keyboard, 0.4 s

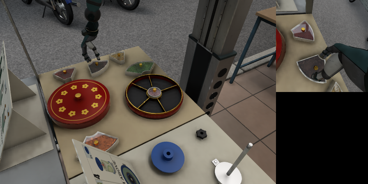R -238 636 898, 33 88 -34, -76 46 46, 68, tips 15 6 124, 24 88 125, 7 89 125. Base. Camera 701, 0 70 71, 100 -1 0

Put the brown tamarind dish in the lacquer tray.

> f10
